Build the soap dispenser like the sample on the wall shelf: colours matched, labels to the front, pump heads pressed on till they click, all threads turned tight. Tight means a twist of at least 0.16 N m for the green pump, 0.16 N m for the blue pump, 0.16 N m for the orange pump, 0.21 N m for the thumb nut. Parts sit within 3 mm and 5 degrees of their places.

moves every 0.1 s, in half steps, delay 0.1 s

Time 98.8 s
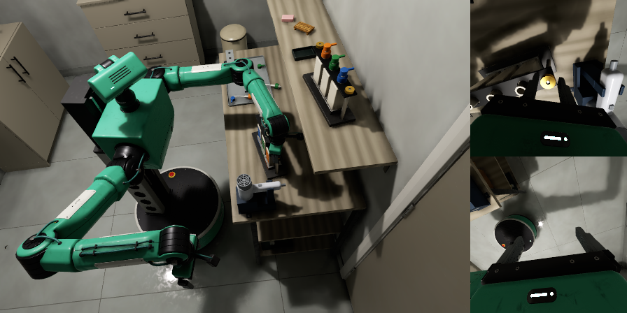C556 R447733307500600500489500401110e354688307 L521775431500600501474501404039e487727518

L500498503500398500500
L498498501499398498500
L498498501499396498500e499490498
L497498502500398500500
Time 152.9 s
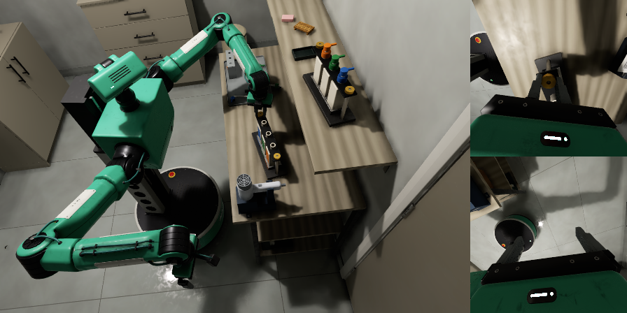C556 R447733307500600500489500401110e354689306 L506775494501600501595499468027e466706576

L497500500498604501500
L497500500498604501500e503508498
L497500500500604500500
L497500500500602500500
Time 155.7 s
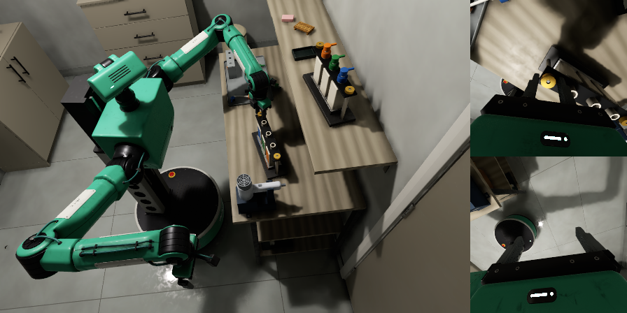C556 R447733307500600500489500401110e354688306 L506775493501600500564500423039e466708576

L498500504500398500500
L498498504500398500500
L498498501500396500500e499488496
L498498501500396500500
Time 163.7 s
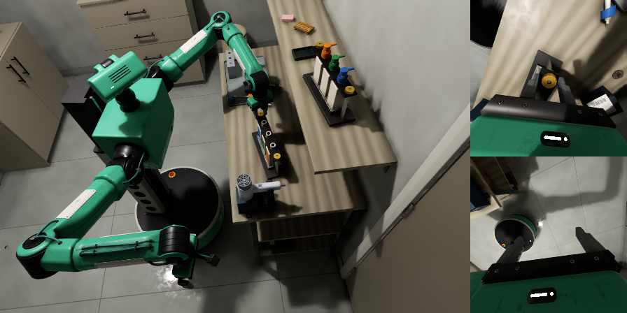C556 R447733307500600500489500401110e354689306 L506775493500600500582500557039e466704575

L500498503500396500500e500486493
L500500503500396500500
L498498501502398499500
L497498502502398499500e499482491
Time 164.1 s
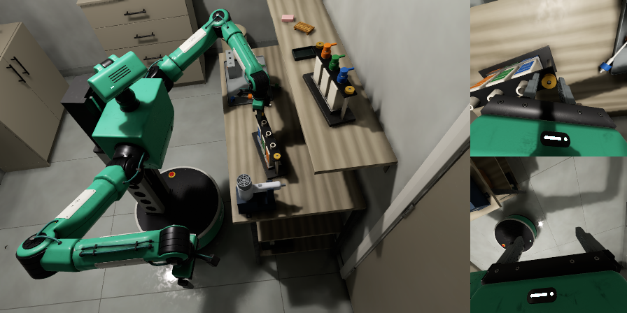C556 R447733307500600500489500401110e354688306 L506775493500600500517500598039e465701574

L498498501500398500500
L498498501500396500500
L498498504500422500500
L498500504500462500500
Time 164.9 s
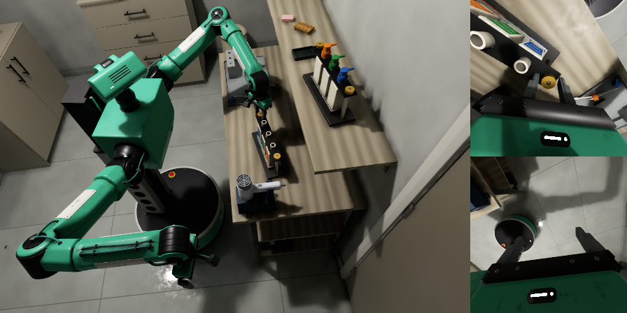C556 R447733307500600500489500401110e354689306 L506775493500600500437500578039e464697573

L498498501500500500494
hold
L498498501500502500494
hold
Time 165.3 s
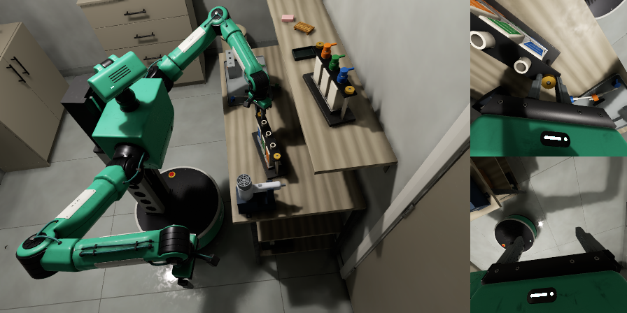C556 R447733307500600500489500401110e354689306 L506775493500600500437500578027e464697573

L498498501500500500494
hold
L498498501500524500500
L498498501500568500500e503506500
L498498501500600500500
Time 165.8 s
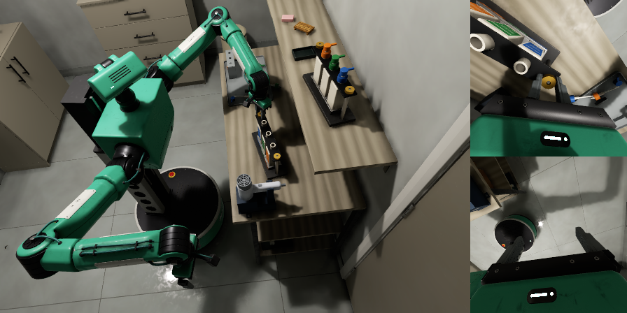C556 R447733307500600500489500401110e354689306 L506775493500600500444500583027e464697573

L498498501500610500500
L498498501500610500500e506516501
L500498500500608500500
L499498498500608500500
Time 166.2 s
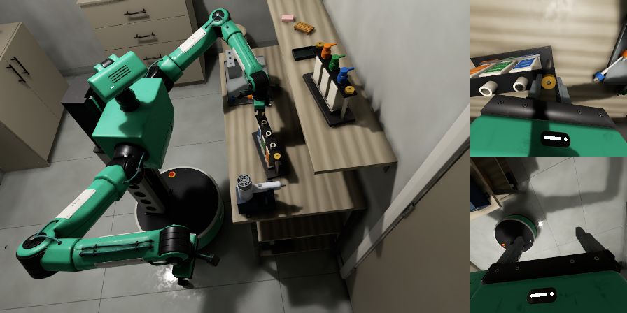C556 R447733307500600500489500401110e354689306 L506775493501600501519499598027e465700574

L499498498500610500500e504514502
L499498498500610500500
L499498498500608500500
L499498498500610500500e504512499
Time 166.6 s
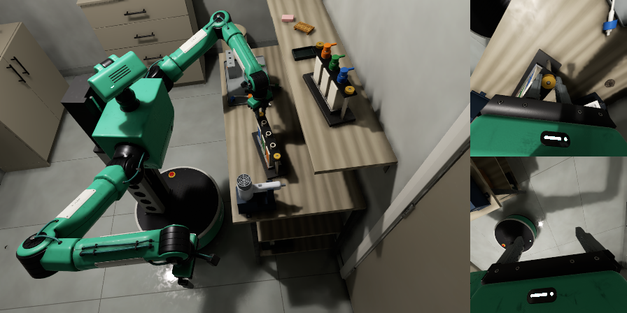C556 R447733307500600500489500401110e354689306 L506775494501600501585499553027e465704575

L499498498498608501500
L498498497498608501500
L496498498500608500500e504510499
L496498498500610500500
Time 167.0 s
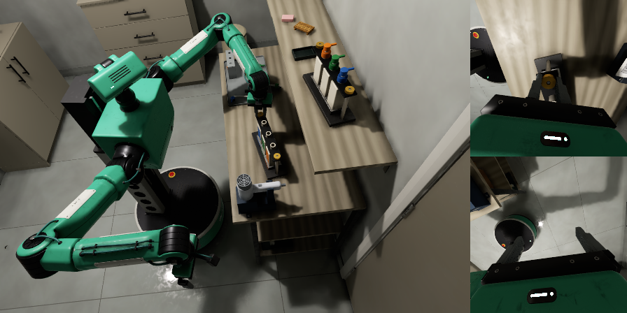C556 R447733307500600500489500401110e354689306 L506775494501600500596499473027e466707576

L496498498500610500500
L496498498498610501500e505514497
L496498498498612501500
L500498500500614500500e503510500
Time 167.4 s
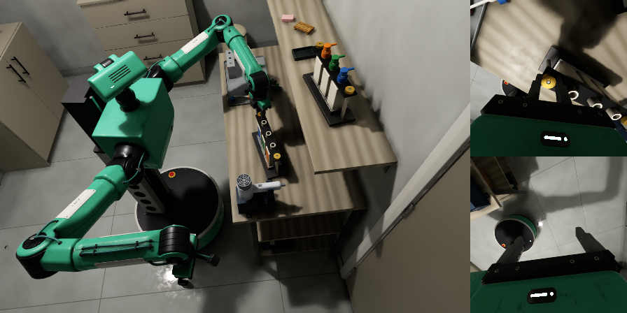C556 R447733307500600500489500401110e354689306 L506775493501600500546500411029e466709577

L500500500500614500494
L499500498500588500494
L499500498500542500500
hold
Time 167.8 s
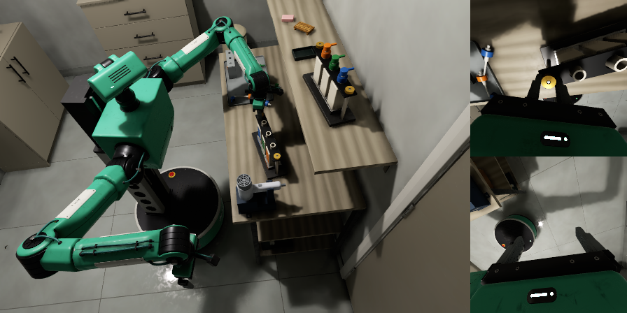C556 R447733307500600500489500401110e354689306 L506775494500600500477500403029e467712577

hold
L496498498499502498494
hold
hold
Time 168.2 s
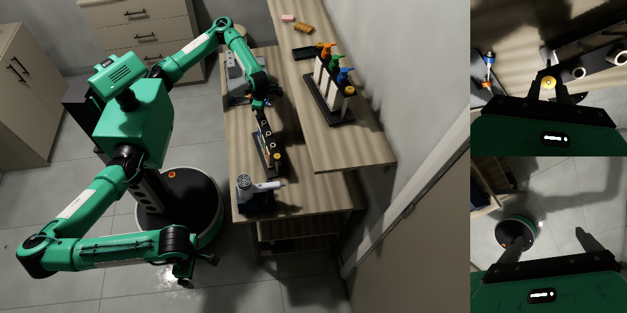C556 R447733307500600499489500401110e354689306 L506775494501600501467501406028e467712577

hold
L497498500498530501500e502498496
L496498498498554501500
L497498500500540500500
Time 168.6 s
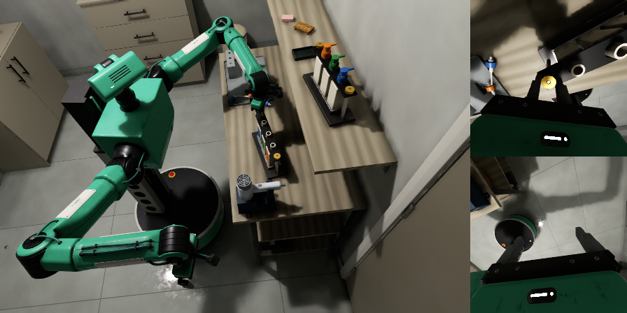C556 R447733307500600500489500401110e354688306 L506775494500600500454500411029e467712577

L497498500500516500500
hold
hold
L496500498500500500510
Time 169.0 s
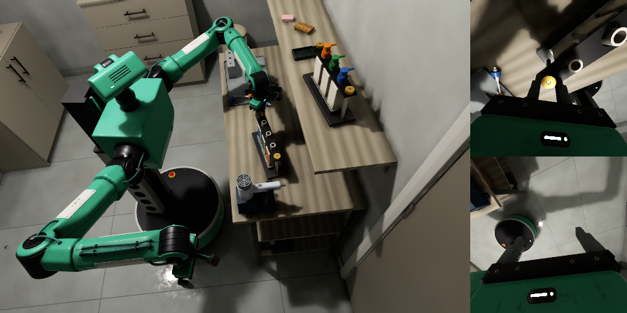C556 R447733307500600500489500401110e354688306 L506775494500600500443501418029e467712577

hold
hold
L498498501
L500498503
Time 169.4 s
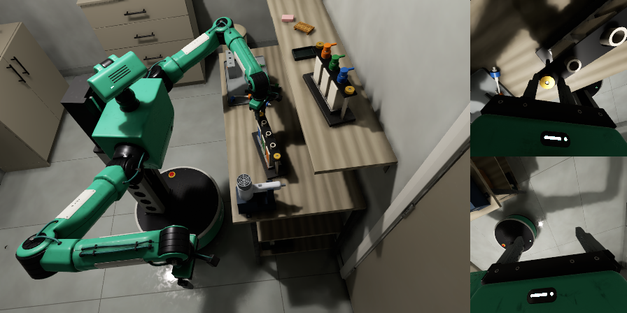C556 R447733307500600500489500401110e354688306 L506775493500600501443501418039e467712577

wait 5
L498498504
hold
hold
hold
L498482501
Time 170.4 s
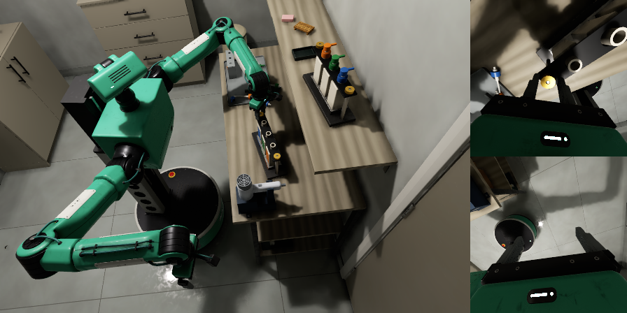C556 R447733307500600500489500401110e354688306 L506775493500600501443501418039e467712577

L498462504500494500500
L495446521501472504500
L490444538501444509500e478474518
L485470552502420510500e472482527
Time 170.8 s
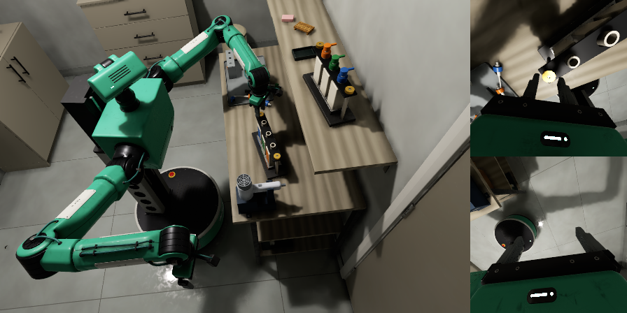C556 R447733307500600500489500401110e354688306 L506768495499600501451500413039e465710578

L475506559506408513500e473500531
L467532562510404515500e472510534
L466546560513402515503
L464552560516400513500
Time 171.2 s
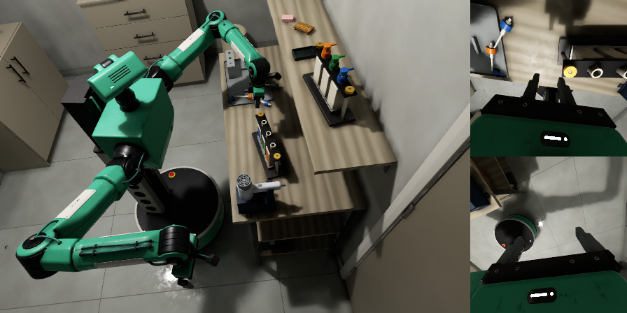C556 R447733307500600500489500401110e354689306 L501768507489599501515503401039e459708585

L465550558519404513500
L467548562522402514500e473516528
L473546563524404513500e476510522
L480542563528404512500e478510520
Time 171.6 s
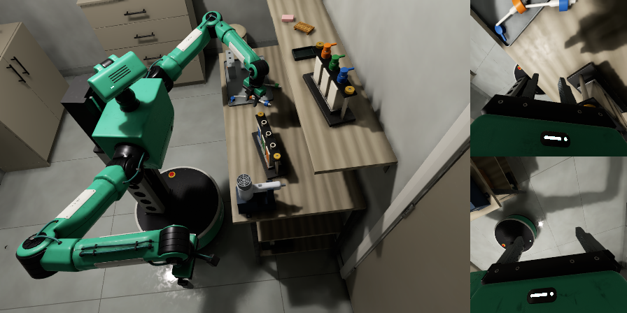C556 R447733307500600500489500401110e354689306 L494779520477597502577519439042e452713593

L486538561531406513500e483512517
L493534563532406512500e488510511
L499532564537408511500e490508510
L505530567540408511500e495508506
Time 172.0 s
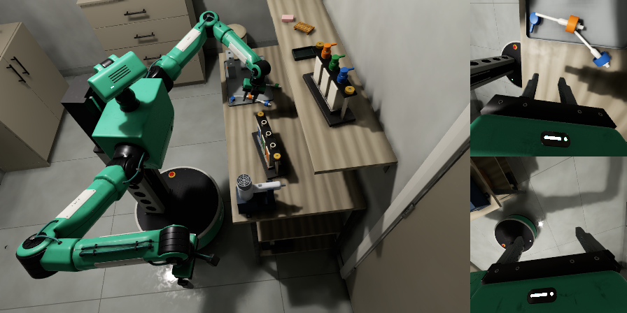C556 R447733307500600500489500401110e354689306 L491787532467594503595533501042e447715597

L510528566541410510500e502502499
L512526567544412511500
L516522565546414510500
L516518557542424507500e508516497
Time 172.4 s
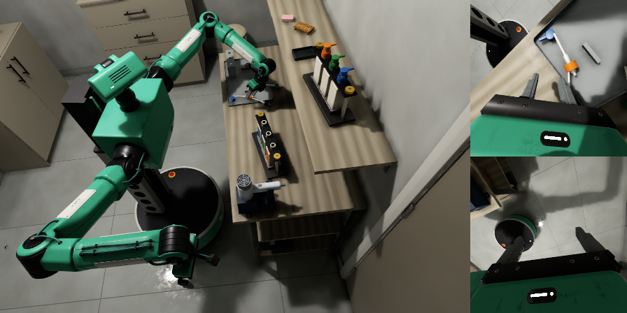C556 R447733307500600500489500401110e354689306 L493795548455589504559526577042e447716598

L512516548536438506500e508518497
L507512534526458506500e511514495
L504506519517476503500e507502495
L500502510508488501500e505500497
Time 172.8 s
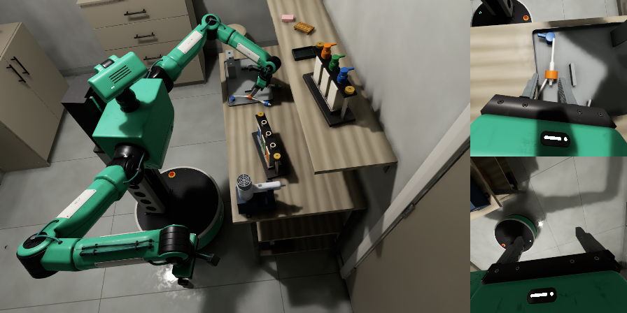C556 R447733307500600499489500401110e354689306 L496799559448585505515504599042e448719598

hold
hold
hold
hold
hold
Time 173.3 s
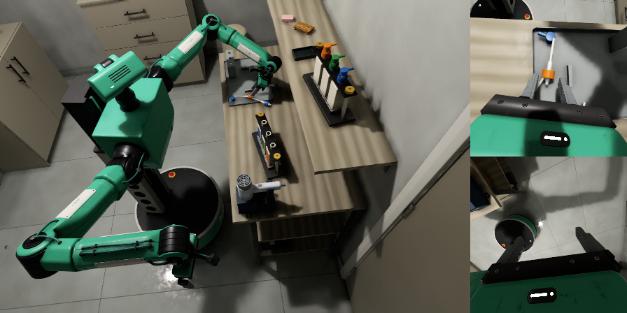C556 R447733307500600499489500401110e354689306 L496799560447585505510500600042e448719598

L499498498
hold
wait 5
L497514502501500502497
L498526504
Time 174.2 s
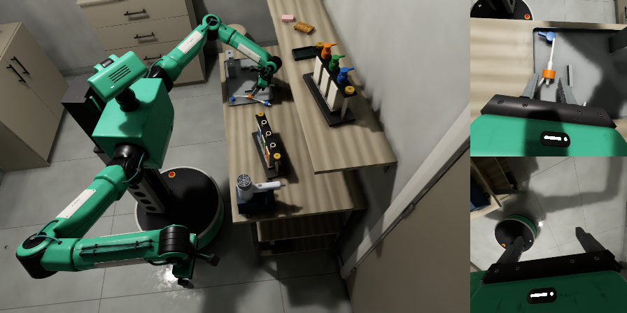C556 R447733307500600499489500401110e354689306 L496799560447585505510500600042e448719597

L498518504
L498504501500500500500
hold
hold
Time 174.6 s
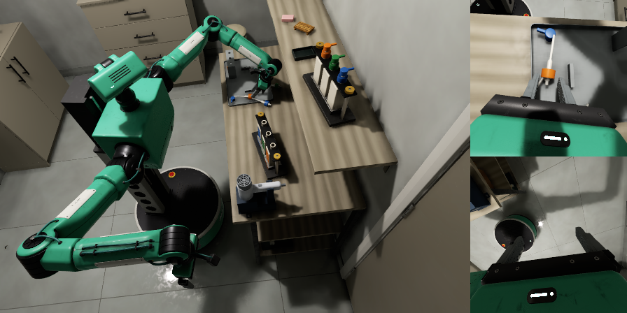C556 R447733307500600499489500401110e354688306 L496803560446584505510500600039e450720597

hold
hold
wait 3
L493508500
L487516502
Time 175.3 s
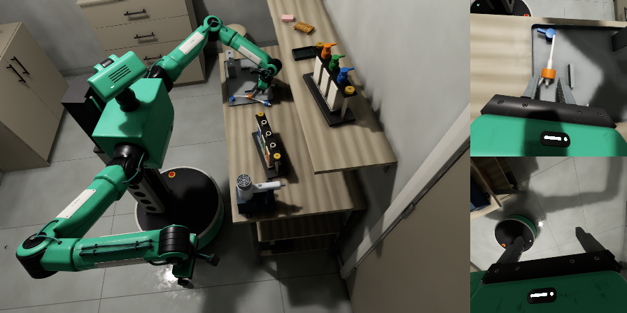C556 R447733307500600500489500401110e354688306 L496803560446584505510500600039e450720597

L482520503
L484520501
L484520501
L487518502
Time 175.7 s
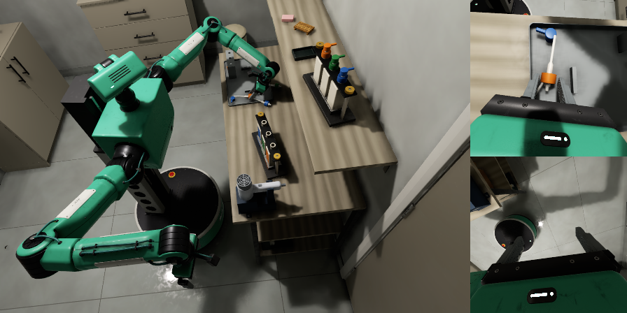C556 R447733307500600499489500401110e354689306 L493808560446584506510500600039e449722598

L491512501
hold
hold
L498498501500500500494
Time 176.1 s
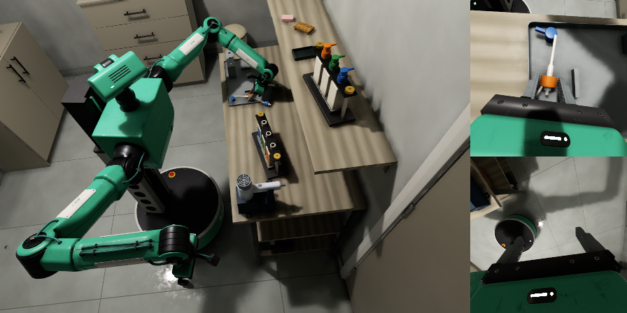C556 R447733307500600499489500401110e354688306 L491810560446584505510500600039e448723598

hold
hold
L498498501500500500494
hold
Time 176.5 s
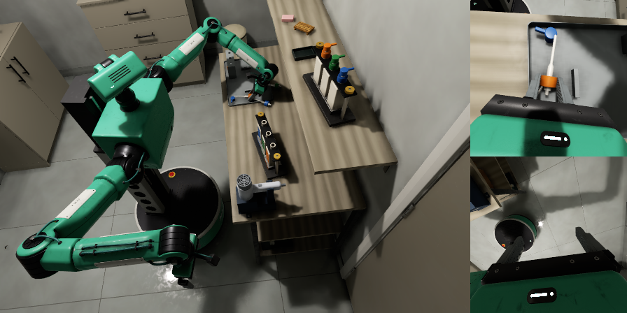C556 R447733307500600499489500401110e354688306 L491810561446584506510500600032e448723598

hold
hold
L497498500500500500494
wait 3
L503484500
L509470499
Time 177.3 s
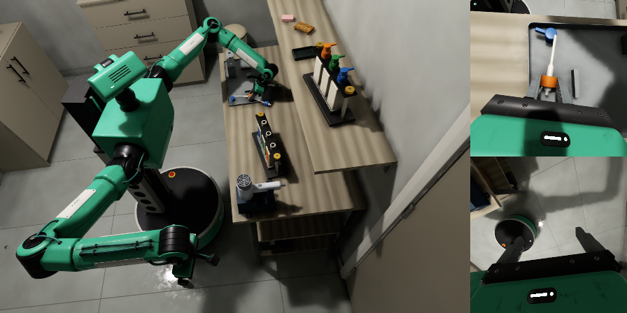C556 R447733307500600499489500401110e354688306 L491810560446584506510500600031e448723598

L514452485504498495500
L515442470508498487500
L515436445514496478500
L515436424518492470500
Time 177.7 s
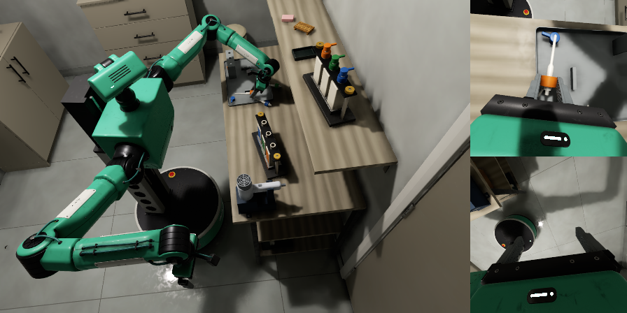C556 R447733307500600499489499401110e354688306 L495799556452587509508495600031e448720598

L517438415519492465500
L517438413518492463500
L517438413516492464500
L517438413516492464500
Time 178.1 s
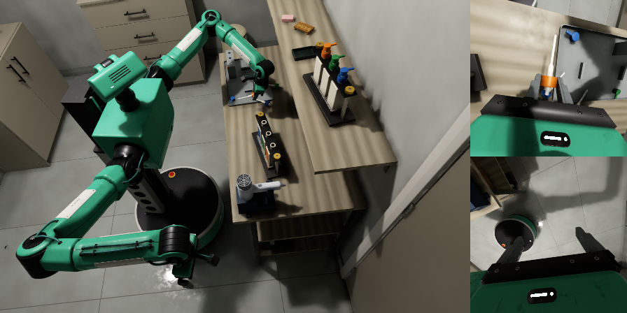C556 R447733307500600499489500401110e354688306 L498787539473595518500481598031e451711594

L518438410514490461500e537446445
L517440413514490461500e537444438
L518440410513492459500e538446429
L519444409510492459500e537448423
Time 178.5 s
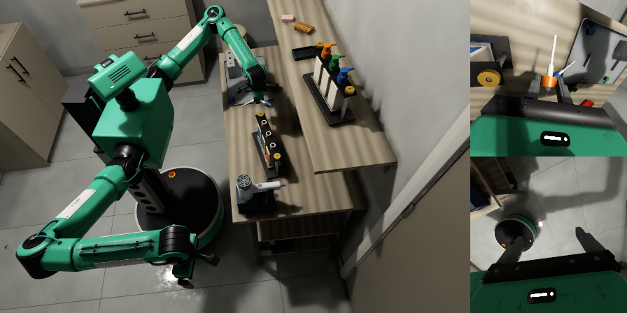C556 R447733307500600499489499401110e354688306 L503773519500596529486471595031e458700582

L520446406509490457500e537446413
L519448404509492457500e536450404
L519452404508492455500e531454398
L522452402505492455500e527456391
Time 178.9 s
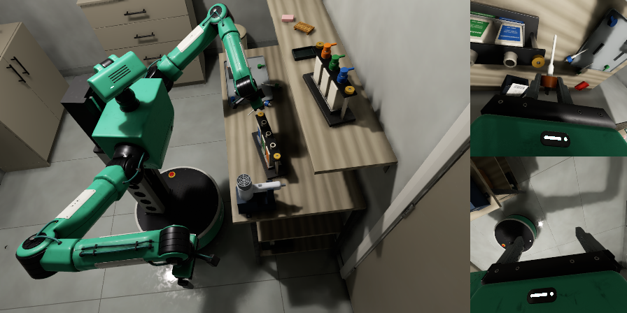C556 R447733307500600499489500401110e354688306 L508760495531587538469472591031e466688564

L521452400504494453500e521460387
L520452399504496453500e515464385
L520452399501496453500e508470382
L519456401500496454500e504476383
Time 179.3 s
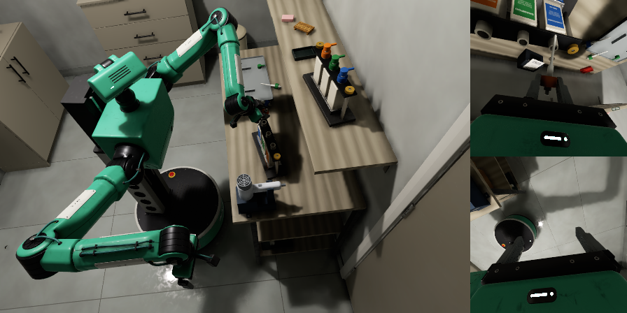C556 R447733307500600499489500401110e354688306 L512750472557571542456483588031e470679539

L516468411500498458500
L513482425500500466500
L508492448497502475500
L504494471499502484500
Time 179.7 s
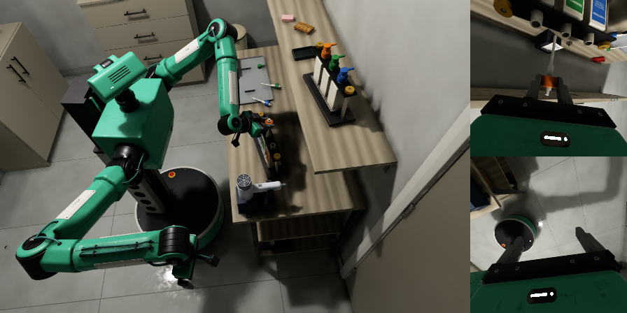C556 R447733306500600500489500401110e354688306 L516744453574552543452496588031e471676515

L500496490500500493500
L499498498
hold
hold
hold
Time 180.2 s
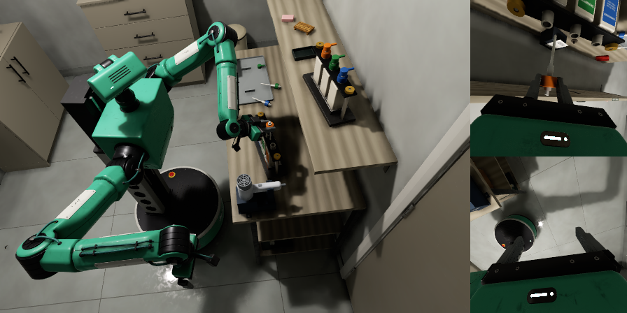C556 R447733307500600500489500401110e354688306 L516744450577548542452499588031e471676510

hold
L498498504
hold
L498498504
L498498504
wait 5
L510506486498500501500
L519512472497500502500
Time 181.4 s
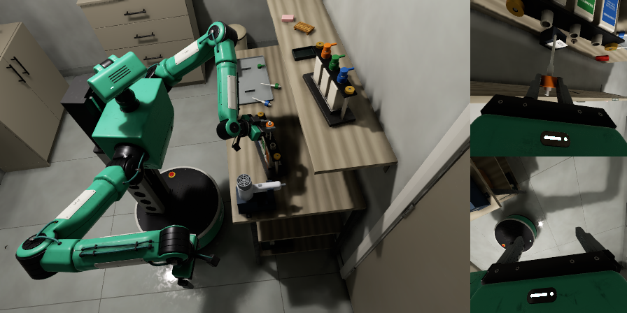C556 R447733307500600500489500401110e354688306 L516744450577548542452499588031e471676511

L514508478
L504500492
hold
hold
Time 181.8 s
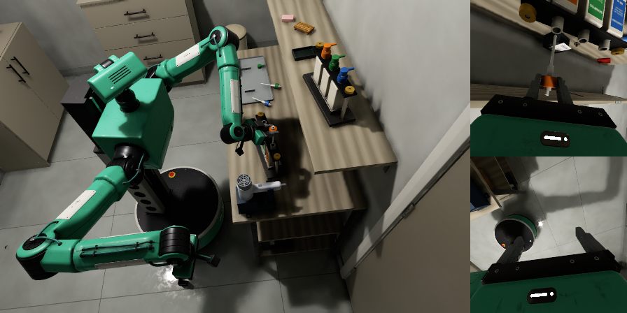C556 R448733306500600500489500401110e354688306 L519746446576550542452500588031e472679507

hold
hold
hold
hold
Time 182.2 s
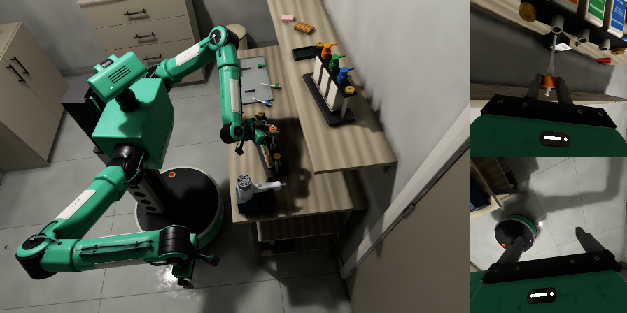C556 R447733307500600500489500401110e354688306 L519746446576550542452500588031e472679507

L497522502
L497544502
L498552504
L498550504e510524483
